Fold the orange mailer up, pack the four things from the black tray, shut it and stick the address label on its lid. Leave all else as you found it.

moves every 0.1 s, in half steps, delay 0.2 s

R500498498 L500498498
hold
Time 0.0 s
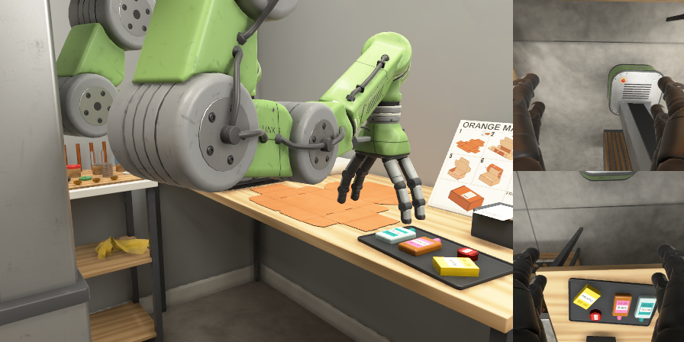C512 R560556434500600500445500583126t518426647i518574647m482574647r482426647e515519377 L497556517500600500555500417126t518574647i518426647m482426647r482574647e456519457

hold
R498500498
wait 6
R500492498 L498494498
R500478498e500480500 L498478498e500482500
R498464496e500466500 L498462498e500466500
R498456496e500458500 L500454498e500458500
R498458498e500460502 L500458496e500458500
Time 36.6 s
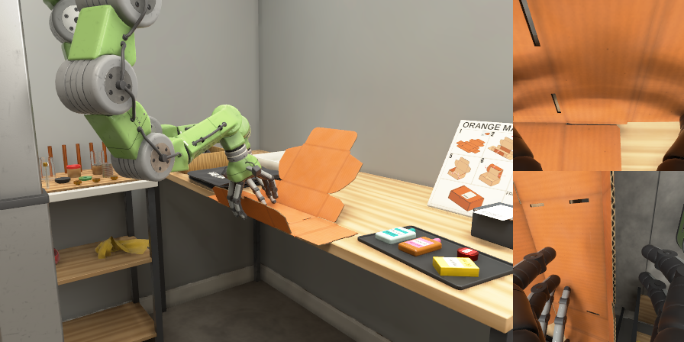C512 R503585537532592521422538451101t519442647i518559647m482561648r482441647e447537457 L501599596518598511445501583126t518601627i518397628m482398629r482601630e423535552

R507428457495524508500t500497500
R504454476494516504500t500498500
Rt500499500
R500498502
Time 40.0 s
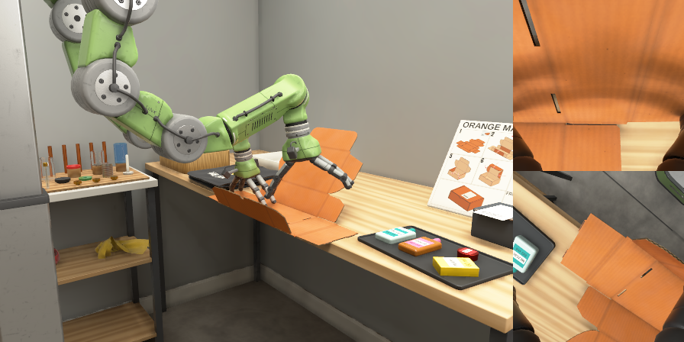C512 R539571504518598497408518536126t519399627i518602629m482602629r482398629e466529466 L501599596518598511445500583126t518601627i518397628m482398629r482601630e423534552

R572526478510548497500
R573526486510548495500
R576526502507548493500 Li500510507
R576528520505548490500
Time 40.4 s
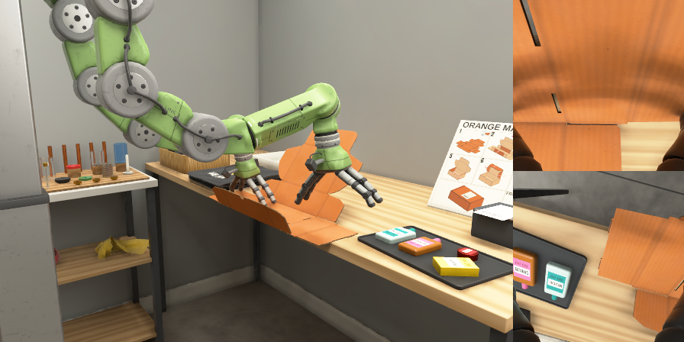C512 R556576498516599497428514569126t519399627i518602629m482602629r482398629e477528467 L501599596518598511445501584126t518601627i518398628m482398629r482601630e423534552

R577528538501548486500
R578528550499546484500
R560520545501534486500 Lt500495503
R526508524501516492500
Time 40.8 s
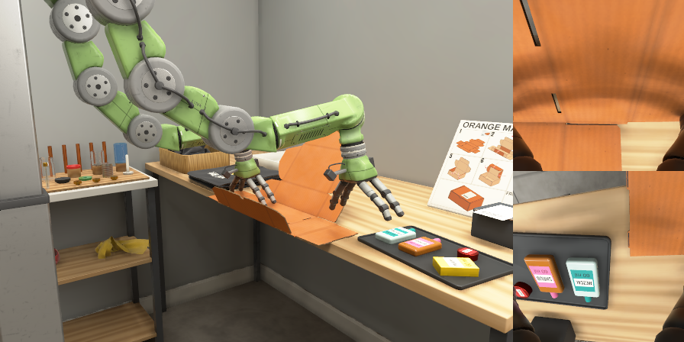C512 R573583500520598493459514590126t519399627i518602629m482602629r482398629e490524473 L501599596518598511445501584126t518601627i518397628m482398629r482601630e423535552

hold
Lt500495504
hold
Li500511508
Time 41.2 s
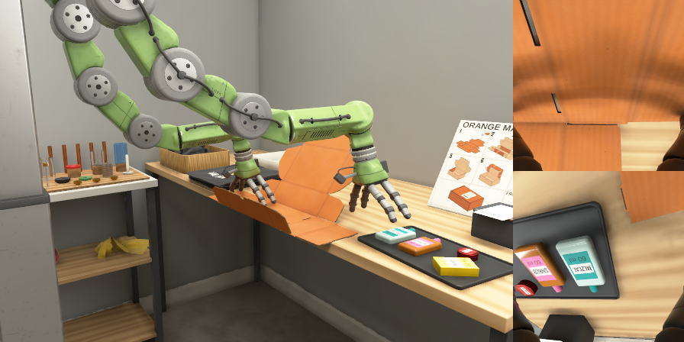C512 R581585505524597490475516596126t519399627i518602629m482602629r482398629e497519478 L501599596518598511445501584126t518601627i518397628m482398629r482601630e422535552

R498500504
R498500506 Lt500494504
hold
hold
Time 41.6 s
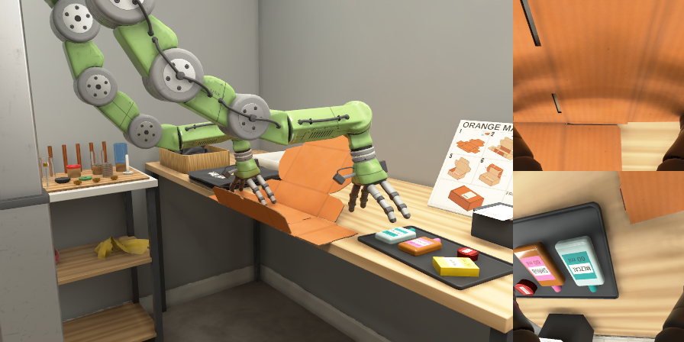C512 R581585506524596490475516595126t519399627i518602629m482602629r482398629e497519478 L501599596518598511445501584126t518602627i518397628m482398629r482601630e423535552

hold
R515516533500496500500
R527532562500494500500 Li500512508
R508524568498496502500 Lt501494504
R479510560498496504500
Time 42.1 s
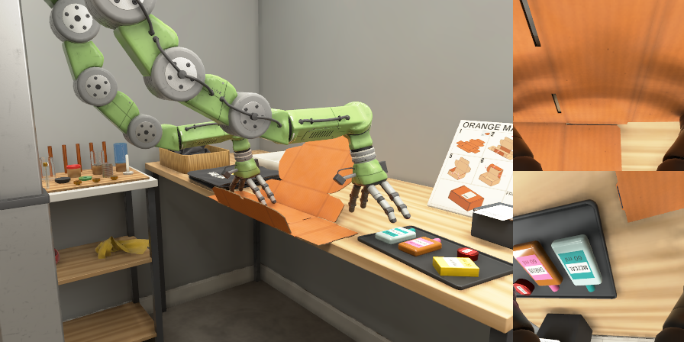C512 R582587508524596490474516595126t519399627i518602629m482602629r482398629e499517480 L501599596518598511445501584126t518601627i518397628m482398629r482601630e422535552

R461502537500496504500
R451498512498496506500
R447500488498494506500
R446502472498492506500 Lt500493504
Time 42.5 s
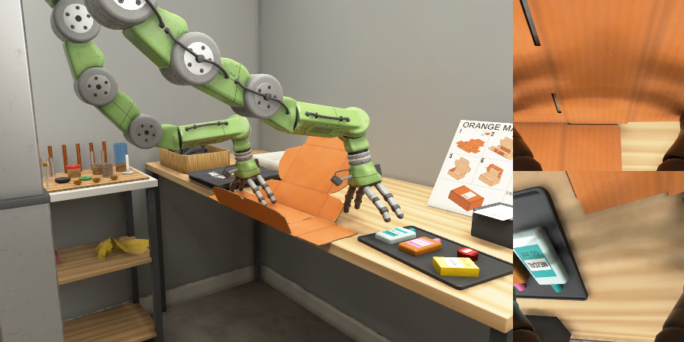C512 R580590520522597490471517594126t519399627i518602629m482602629r482398629e503510487 L501599596518598511445501584126t519601627i518397628m482398629r482601630e422535552

R447502462497490506500i500500499
R449498468496486504500
R453496490498480502500
R459494515498474502500
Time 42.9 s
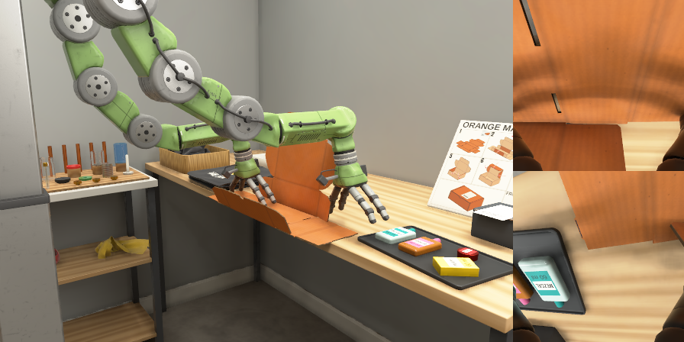C512 R569590515519598490465516592126t519399627i518602629m482602629r482398629e492521481 L501599596518598511445501584126t519601627i518398628m482398629r482601630e422535552

R465492535498476502500i500503498
R464490545498480500500i500504497
R460492547500488500500i500504497
R458494548
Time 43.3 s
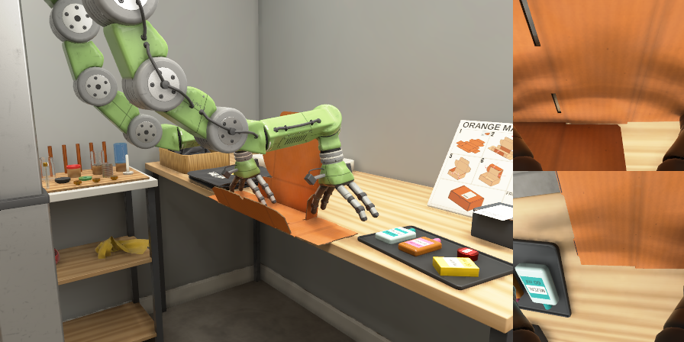C512 R560589517519598492450516585126t519399627i518600630m482602629r482398629e484526479 L501599596518598511445500584126t519601627i518397628m482398629r482601630e423534552

R472502550i500500499m500508494 Li500512508
R496508550i500499501m500507494
R516512545m500505496
R525512538m500504497
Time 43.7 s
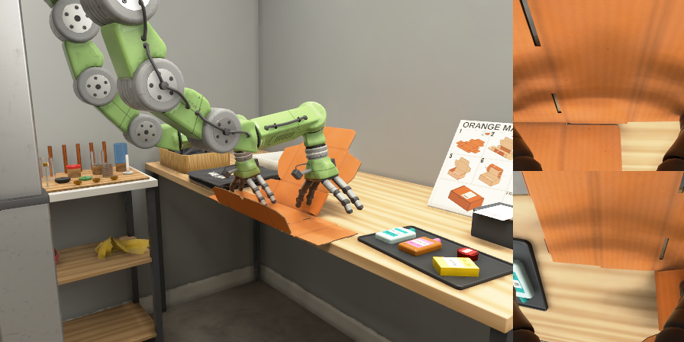C512 R553587527520598493446516582126t519399627i518602628m482600630r482398629e481526482 L501599596518598511445501584126t518601627i518398628m482398629r482601630e423534552

R520508522m500502498
hold
Rm500499501
Rm500499501
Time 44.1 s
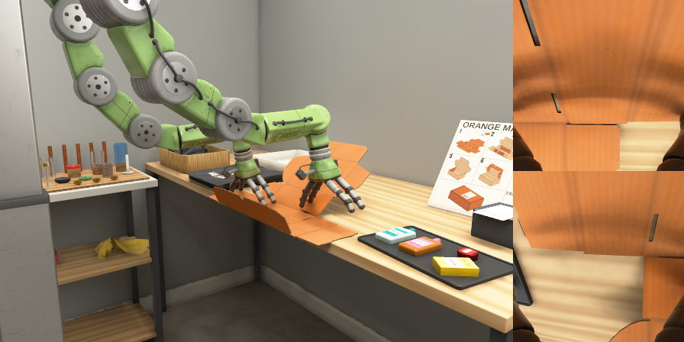C512 R556590535519598493446516582126t519399627i518602629m482606626r482398629e487521489 L501599596518598511445500584126t519601627i518397628m482398629r482601630e423534552

Rm500498501
hold
Rm500497501 Lt500494505
R500500498
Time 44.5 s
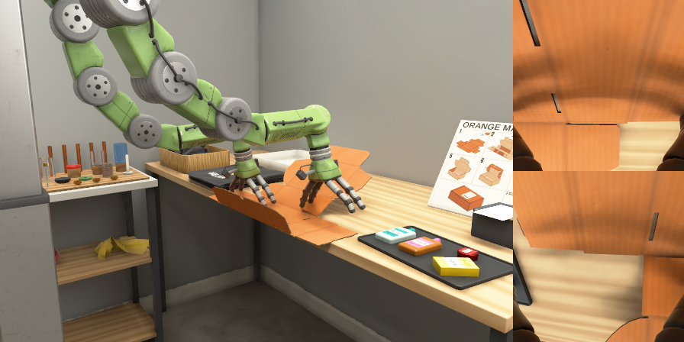C512 R556590535519598494446516582126t519399627i518602629m482605627r482398629e487521488 L501599596518598511445500584126t519601627i518398628m482398629r482601630e423534552

Rm500502498
Rm500505496
Rm500506495 Li500512508
hold
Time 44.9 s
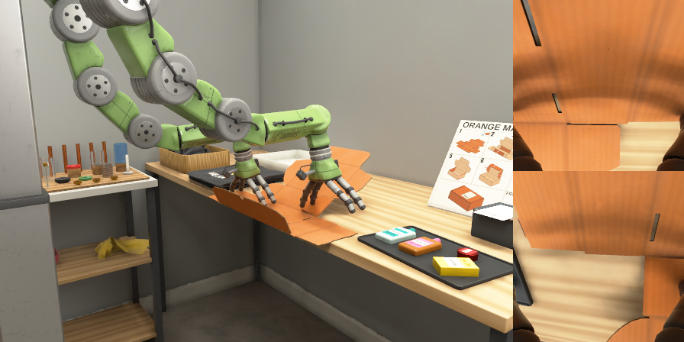C512 R557590534519598494446516582126t519399627i518602629m482598631r482398629e486521488 L501599596518598511445501584126t518602627i518398629m482398629r482601630e423534552

Rm500505496
R491496489m500506495
R477488462 Lt500493505
R475488436
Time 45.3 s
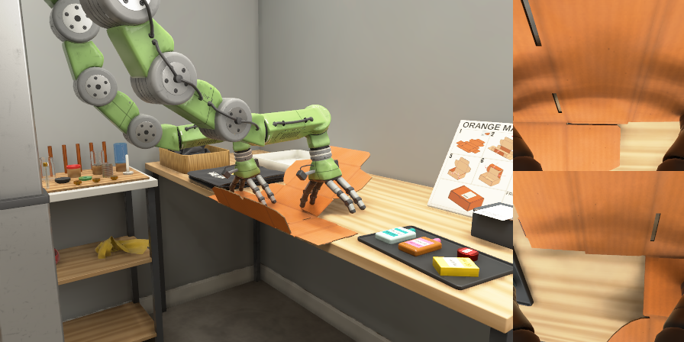C512 R557590534519598494446516582126t519399627i518602629m482600630r482398629e487521488 L501599596518598511445501584126t518602627i518398629m482398629r482601630e423534552

R488494425498498500500m500503497
R508504421498492500500m500501499 Lt500492505i500511508
R529516415498486500500m500499500
R535518409498480502500
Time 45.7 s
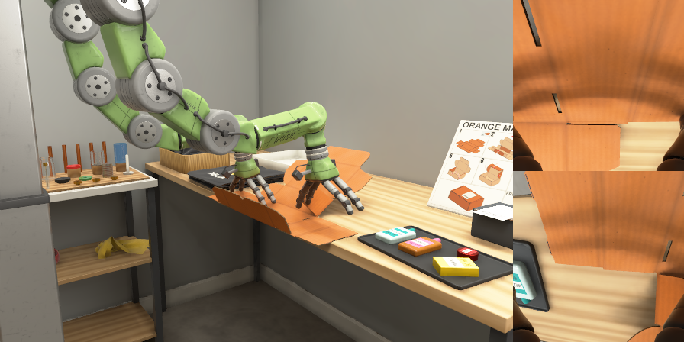C512 R553587522520598494445516582126t519399627i518602629m482603628r482398629e480528479 L501599596518598511445501584126t518602627i518398629m482398629r482601630e423534552

R526510406498474500500
R499504410498474500500
R466500423498476500500m500503498 Lt500493505
R439500439500478498500
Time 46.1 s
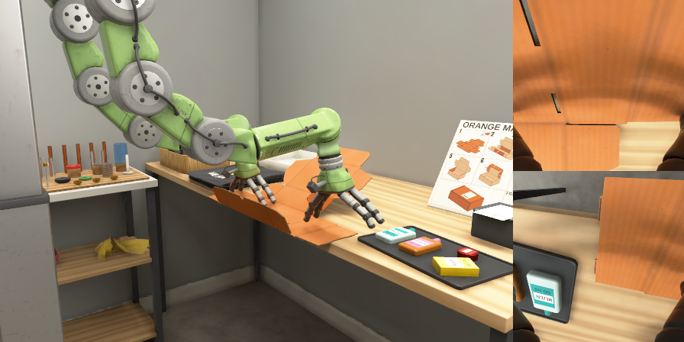C512 R559590502520598497433516573126t519399627i518602629m482599631r482398629e478531469 L501599596517598511445500584126t518601627i518397628m482398629r482601630e423534552

R424500450500480500500 Li500512509
R424500474498484500500 Li500513509
R435502509498490500500
R459502537498498502500
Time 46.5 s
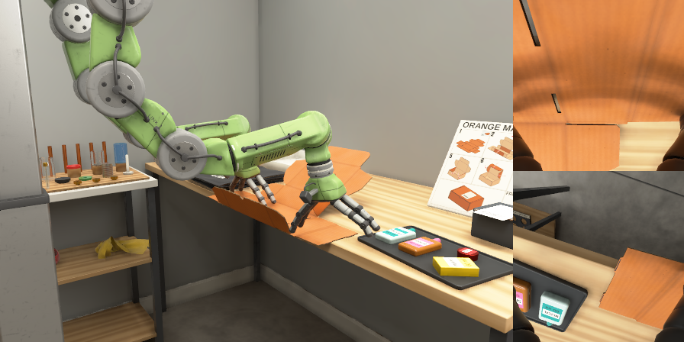C512 R548590487521598501422516560126t519399627i518602629m482602629r482398629e463536459 L501599596518598511445500584126t518601627i518397628m482398629r482601630e423534552

R484504553500506502500m500507494
R513502559500514502500m500514489
R533506556500522502500m500521484 Li500509507
R532504550500528500500m500527480 Li500509506
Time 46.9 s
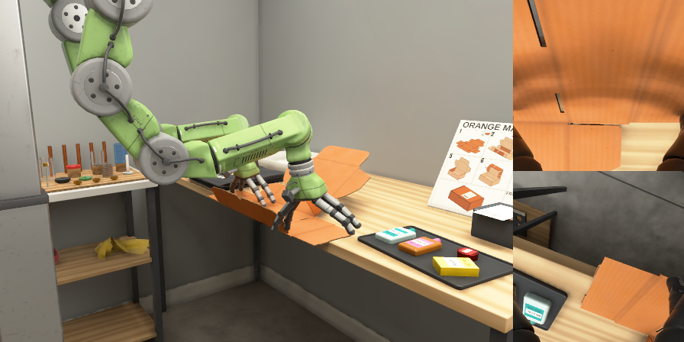C512 R539590491521598501420517557126t519399627i518602629m482586640r482398629e457537458 L501599596518598510446501584126t517601627i518400630m482398629r482601630e423534552

R512504547498532500500m500527478 Lt502493505i500508506
R490500547498534500500m500520481
R474496546500532500500 Li500508506
R468496549500524500500m500503496 Li500508506
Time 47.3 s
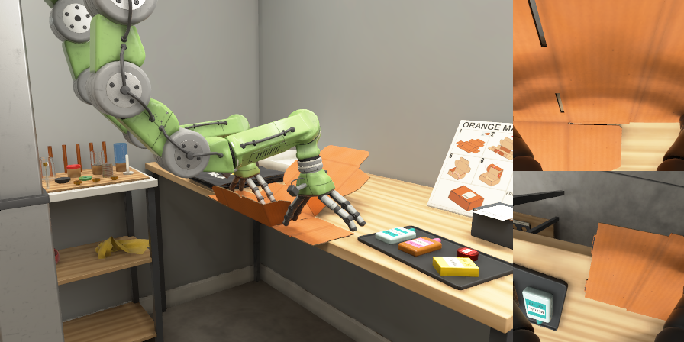C512 R545590501520598497432516571126t519399627i518602629m482607625r482398629e466535464 L501599596518598510446501584126t518601627i518400630m482398629r482601630e422534552

R473498556500512500500m500502497 Li500507506
R472500552m500500499
R463500537m500494505 Li500507506
R455498518i500502498m500494506
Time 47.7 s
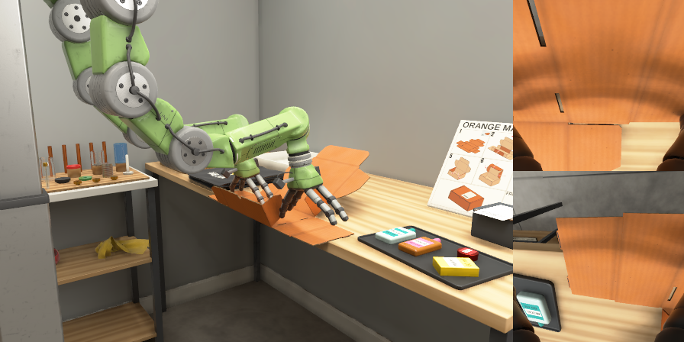C512 R539590511520598493446517582126t519399627i518601630m482611620r482398629e467535469 L501599596518598510447501585126t518601627i518399629m482398629r482601630e423534552

R452496498m500496504 Lt501494505i500507506
R463498489i500503497m500499500
R483500493m500501498
R496500498 Lt501494505i500507505
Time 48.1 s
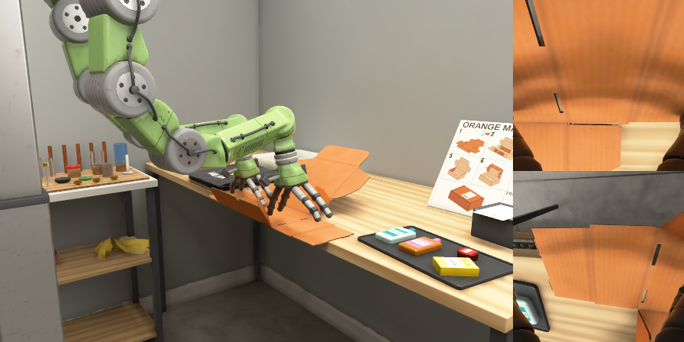C512 R530589516520598493446517582126t519399627i518601629m482601630r482398629e462536468 L501599597518598511447501585126t519600627i518398629m482398629r482601630e423534552

hold
R500502500500500500500i500502498
Li500506505
hold
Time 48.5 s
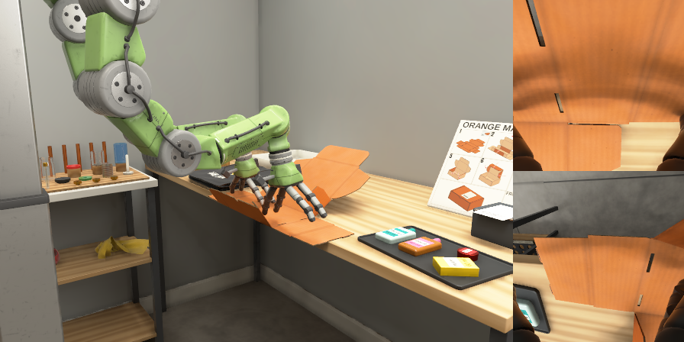C512 R528589515519598493446516582126t519399627i518602629m482598633r482398629e461536467 L501599596518598510447501585126t518601627i518399629m482398629r482601630e423534552

hold
R514506523504500504500i500503498
R530514546509500507500 Li500505504
R537514555509500507500i500502498
R535514555511500507500
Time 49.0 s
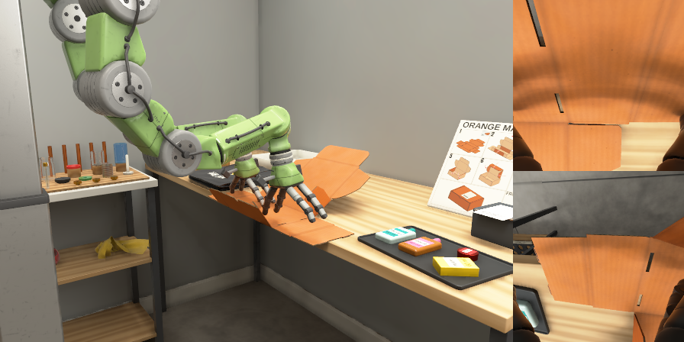C512 R529590516518598495446515583126t519399627i518603628m482598633r482398629e462536468 L501599596518598510447501585126t518601627i518398629m482398629r482601630e423534552

R535514555511500507500i500499501
R532516552511500507500i500499501
R528518542511500507500
R521522530 Li500504504
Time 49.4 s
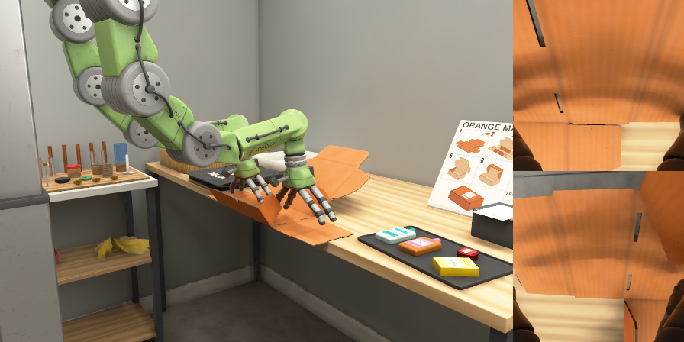C512 R537593528512599501445506584126t519399627i518604627m482598633r482398629e472532477 L501599596518598510447501585126t518601627i518398629m482398629r482601630e423534552

R511526517504500502500
R502526506 L488520497500498502500i500504504
R500526500 L475486512504496506500
R498526500m500504495 L458452532507494511500
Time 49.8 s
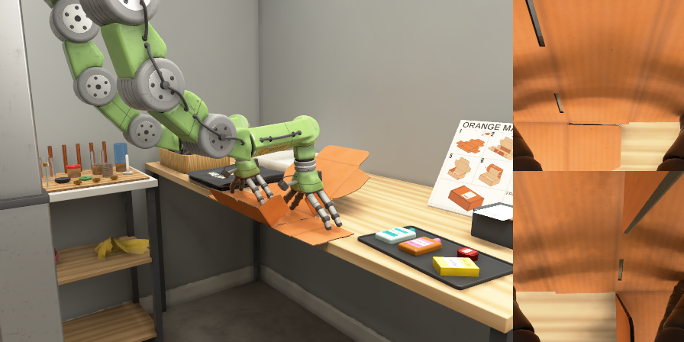C512 R541598535508600505445500584126t519399627i518603628m482598633r482398629e478529482 L501599597518598511447501585126t518601627i518398629m482398629r482601630e422534552

R496524498i500498501m500503495 L449440560509494509500t500501500i500504503
R496524496t499501500i500497502m500503495 L444456579509494507500t499505496i500498498
Ri500497502m500502494 L441476591507492507500i500496497e492500529
Ri500497502m500502494e498506498 L446482597504490506500t500503497i500496497
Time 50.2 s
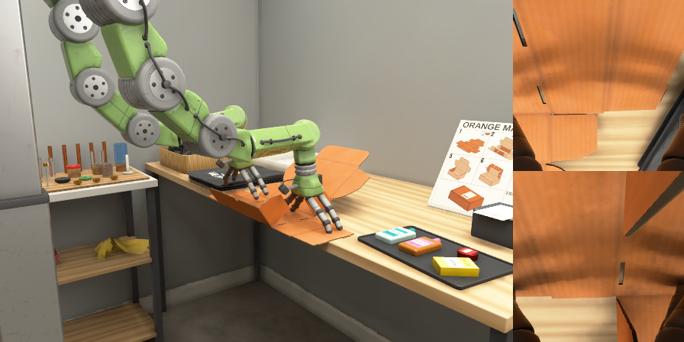C512 R542600536509599506445500584126t519398627i518604627m482601631r482397629e479529482 L493591604512598515444494583126t519595632i518402632m482398629r482601630e421534553

Rt499501501m500504492 L460486596506488503500i500498498
Rm500507489 L482486596508486503500t500501499
Ri500496503m500508487r500501500 L529492582506482503500
Rm500508488 L574496568506478502500
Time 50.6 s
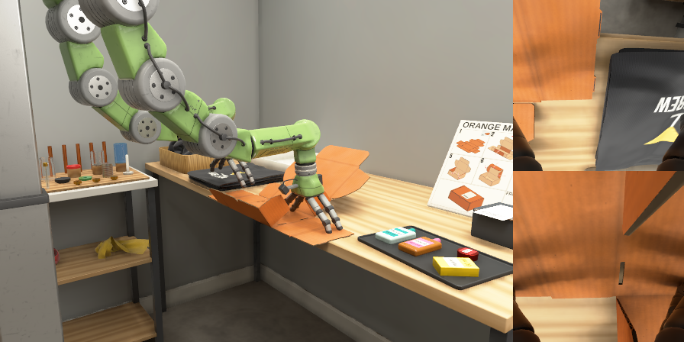C512 R542600536508599506446500584126t519398627i518604627m482601630r482397628e479529482 L481586624507598519439489578126t519600628i518398629m482398629r482601630e420532561

Rt499502501m500500498 L589496555508478501500
Rm500496503 L586496547508480499500
Ri500495503m500496503 L565494533506484500500
Ri500495504m500499500r500499499 L533496513
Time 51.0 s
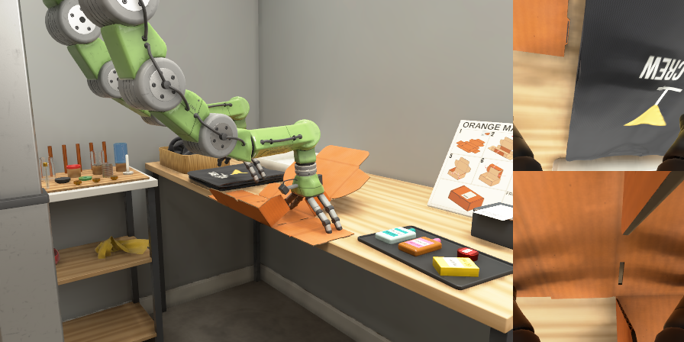C512 R542600536508599506446500584126t519398627i518604627m482607625r482399629e479529482 L492586641502597524428485567126t519601627i518398629m482398629r482601630e434519574

Rt498502501m500501498
Rm500501497
R496524496i500494504m500501497r500499499
Rm500501496
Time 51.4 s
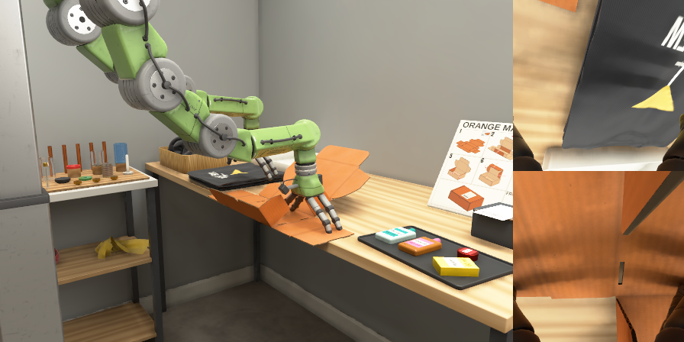C512 R542600536508599506446499584126t519398627i518604628m482602630r482398629e479530482 L500585645500596526423483562126t519601627i518397629m482398629r482601630e443507580

Rt499503501m500501494
Rm500503492r500499498 L506500498
Ri500494504m500506490r500498498
Rm500507488
Rt499502501m500503495 L502502500
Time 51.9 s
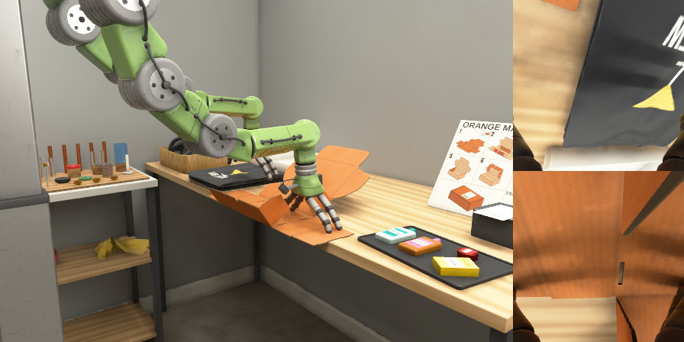C512 R542600536508599506446499584126t518399627i518603628m482602630r482399629e479529482 L500585645500596526423483562126t519601627i518397629m482398629r482601630e443507580

Rm500499500
Rm500497502 L502504498
Ri500493505 L513522483508498499500
Rm500501498r500497497 L527542468516498499500
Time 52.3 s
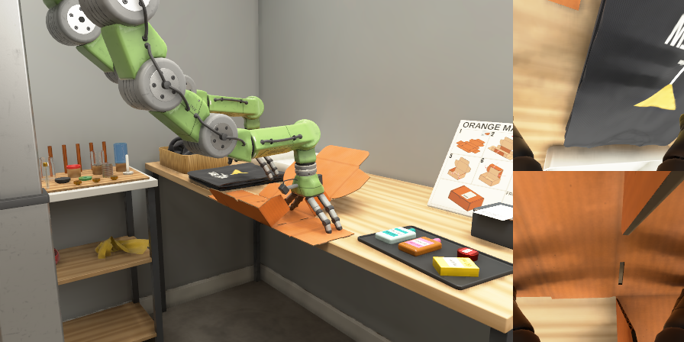C512 R542600536508599506446500584126t518399627i518603628m482604628r482398629e479529482 L501585645500596527423483562126t519601627i518397629m482398629r482601630e444507580

Rt499502502 L535534457514498499500
Rm500501497 L532512455
Rm500501496 L517496458494502502500
Rt499503502i500493505m500501495 L501488464484504503500
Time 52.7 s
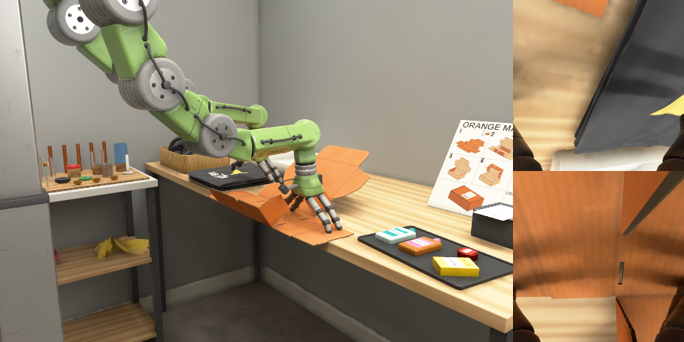C512 R542600536508599506446499584126t518399627i518603628m482601630r482398629e479529482 L505591639501594534422479559126t519601627i518397629m482398629r482601630e446510574

Rm500503493r500497497 L481488467482504503500
Rt499504502m500505490 L459496469484504505500
Rm500507488 L447508464489508509500
Rm500507488 L445512464495510508500
